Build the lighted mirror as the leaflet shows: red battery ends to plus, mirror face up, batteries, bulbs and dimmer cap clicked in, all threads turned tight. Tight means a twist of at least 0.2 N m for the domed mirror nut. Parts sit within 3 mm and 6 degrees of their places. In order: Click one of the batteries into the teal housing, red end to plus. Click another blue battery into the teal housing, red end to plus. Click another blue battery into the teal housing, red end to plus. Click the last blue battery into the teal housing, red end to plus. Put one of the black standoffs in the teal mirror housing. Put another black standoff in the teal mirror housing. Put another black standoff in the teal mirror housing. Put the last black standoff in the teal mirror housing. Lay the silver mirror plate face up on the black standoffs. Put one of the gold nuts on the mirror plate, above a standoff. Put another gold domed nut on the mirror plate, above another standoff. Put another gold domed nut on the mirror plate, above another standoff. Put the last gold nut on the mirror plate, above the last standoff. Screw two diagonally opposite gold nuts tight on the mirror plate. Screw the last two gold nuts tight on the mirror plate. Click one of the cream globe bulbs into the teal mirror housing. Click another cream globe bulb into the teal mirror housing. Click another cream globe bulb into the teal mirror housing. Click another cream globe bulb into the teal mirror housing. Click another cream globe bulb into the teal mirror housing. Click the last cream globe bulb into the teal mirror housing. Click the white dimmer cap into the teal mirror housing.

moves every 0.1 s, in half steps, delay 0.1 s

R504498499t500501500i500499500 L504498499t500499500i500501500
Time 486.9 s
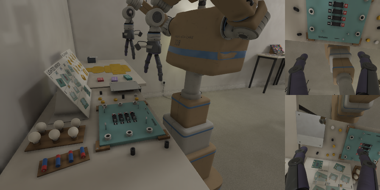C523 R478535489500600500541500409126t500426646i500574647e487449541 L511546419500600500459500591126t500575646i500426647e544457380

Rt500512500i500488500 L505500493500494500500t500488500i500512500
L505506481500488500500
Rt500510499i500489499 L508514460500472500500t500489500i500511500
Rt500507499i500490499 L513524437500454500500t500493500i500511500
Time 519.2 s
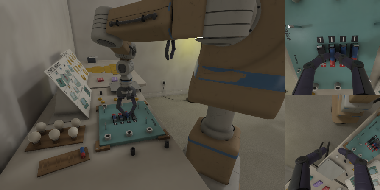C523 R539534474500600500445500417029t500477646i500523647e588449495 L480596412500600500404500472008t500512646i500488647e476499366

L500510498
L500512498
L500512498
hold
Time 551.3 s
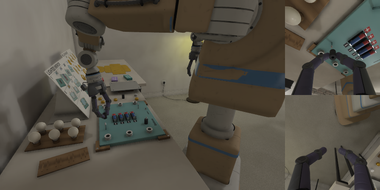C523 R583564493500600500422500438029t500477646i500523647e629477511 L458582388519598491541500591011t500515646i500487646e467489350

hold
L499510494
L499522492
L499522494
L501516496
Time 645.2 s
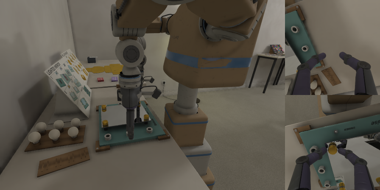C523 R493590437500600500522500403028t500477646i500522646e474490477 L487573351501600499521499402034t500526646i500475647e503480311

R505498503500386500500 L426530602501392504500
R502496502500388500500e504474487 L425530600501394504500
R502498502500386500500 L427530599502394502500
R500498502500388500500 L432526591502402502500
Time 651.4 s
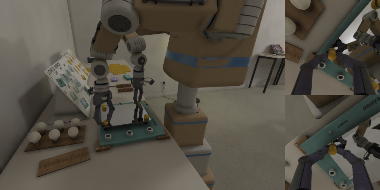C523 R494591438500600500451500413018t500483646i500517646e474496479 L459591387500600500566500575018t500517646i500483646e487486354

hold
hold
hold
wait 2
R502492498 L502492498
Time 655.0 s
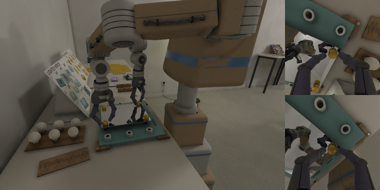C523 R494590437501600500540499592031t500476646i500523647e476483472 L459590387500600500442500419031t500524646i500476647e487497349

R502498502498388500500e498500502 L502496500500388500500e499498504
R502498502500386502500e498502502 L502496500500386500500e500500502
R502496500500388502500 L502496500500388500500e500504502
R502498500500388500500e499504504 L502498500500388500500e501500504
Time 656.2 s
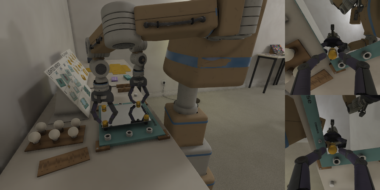C523 R494590437500600500400500491031t500476646i500523647e477481471 L458590387500600500599500488031t500524646i500476647e487498348

hold
L504496501
hold
hold
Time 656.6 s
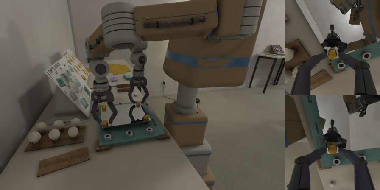C523 R494590437500600500400500491031t500476646i500523647e477481471 L458590387500600500599500487031t500524646i500476647e487498349

hold
hold
R502500502 L502500502
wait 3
R502498500t500504500i500495500 Lt500494500i500505500
L504498499
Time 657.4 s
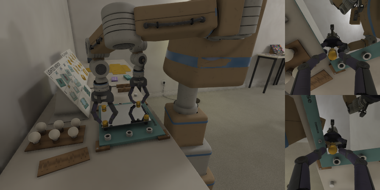C523 R494591437500600500400500492030t500476646i500523647e477481471 L458590387500600500599500487029t500523646i500477647e487498349

R502500500t500504500i500495500 L502498498t500494500i500505500
Rt500504500i500495500 Lt500499500i500505500
Rt500504500i500500499 L502498500t500496499i500504499
Rt500501500i500498499 Lt500490496i500512495
Rt500505498i500490496 Lt500484493i500520491
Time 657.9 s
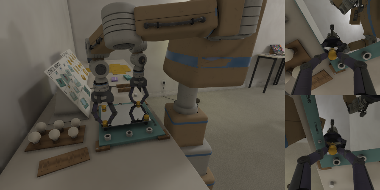C523 R494591437500600500400500492022t500481646i500520647e477482471 L458591387500600500599500487021t500519646i500481647e487498349

Rt500510496i500481493 Lt500483493i500522491
Rt500514494i500476490
hold
R502496500500522500500t500514494i500478491 L502496500500522502500i500521491
R502496500500566500500 L502496500500566502500
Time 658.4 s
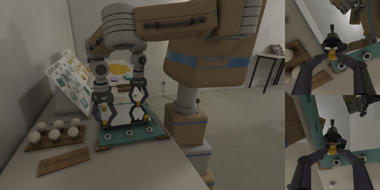C523 R494591437500600500400500493019t500482645i500517646e477482471 L459591387500600500599500486019t500518646i500482646e487498349

R502496502500602500500 L502496500500602500500e498472512
R502496502500612500500 L502494500500614500500
R502496502500618500500 L502494500500618500500
R502496502500618500500 L502496502500618500500
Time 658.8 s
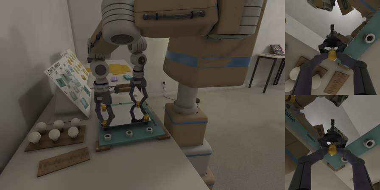C523 R494591437500600500420500560018t500482645i500517646e475486474 L459591387500600500566500425019t500517646i500482646e487493350

R502496502500618502500 L502496502500618500500
R502496502500616502500 L502494502500616502500e500470516
R502496502500614500500 L502494502500614502500e499482510
R502496502500616500500 L502494502500616500500e499494506
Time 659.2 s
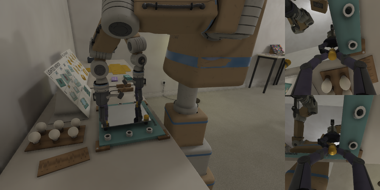C523 R494591437500600500492500600019t500482645i500517646e474491477 L459591387500600500487500401019t500518646i500482646e487488353

R504496501500618500500 L502496502500618500500e501500504
R504496501500616500500 L502496502500616500500e499500504
R502496500500618500500 L505496503500618500500e498504502
R502496500500618500500 L505496503500618500500e498504502
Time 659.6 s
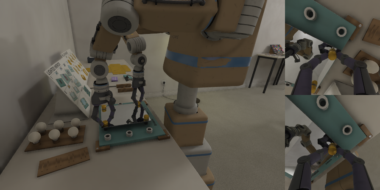C523 R494591437500600500571500571018t500482645i500517646e474495479 L458591387500600500416500445019t500518646i500482646e487488353

R502496502500614502500e500502502 L504496501500614500500e500500502
R502496502500616502500e500496500 L504494501500616500500e500500502
R502496500500618500500 L504494501500618500500e498504500
R502496500500618500500e498498502 L504496501500618500500e498506502
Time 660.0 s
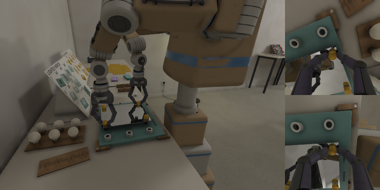C523 R494591437500600500600500495018t500482645i500517646e474497479 L458591387500600500403500526019t500518646i500482646e487488353

R502496502500618500500e500494500 L504496501500618500500e500502502
R502494502500618500500 L506496501500618500500e501498506
R502494502498618500500e498496502 L506496501500618500500e499502506
R502496502498616500500 L504496499500616500500e498500502
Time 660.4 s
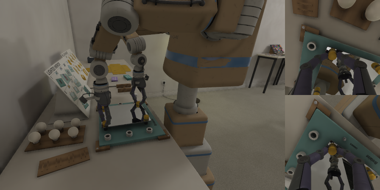C523 R494591437500600500561500421019t500482645i500517646e474496479 L458591387500600500457500590019t500518646i500482646e487487353

R502496500500616500500e501504504 L504496499500616500500e500502500
R502496500500616500500e500496500 L504496499498616500500e501502506
R502496502500618500500 L504496499500616500500
R502494502500616500500e499506506 L504494499500616500500
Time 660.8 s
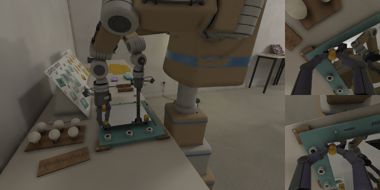C523 R494591437500600500482500402018t500482645i500517646e474497479 L458591387500600500539500592019t500517646i500482646e487487354

R502496500500596500500 L504494499500596500500
R502496500500552500500 L504494499500552500500
L504496497500516500500
hold
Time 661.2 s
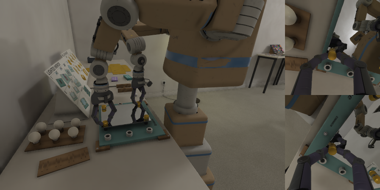C523 R494591437500600500433500425019t500482645i500517646e474498479 L458591387500600500581500559019t500517646i500482646e487484356

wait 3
R502494500
R502492500
hold
hold
Rt500512495i500483493 Lt500487495i500517493
Rt500505499i500493498 Lt500495498i500507498
Rt500499500i500501500 Lt500501500i500499500
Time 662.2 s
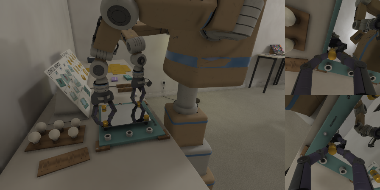C523 R494591437500600500434500425019t500481646i500517647e474498479 L458591387500600500581500558020t500518646i500482646e487484355

Rt500497500i500503500 Lt500503500i500497500
Rt500496499i500504499 L502496500t500505500i500496500
hold
Rt500499500i500503500
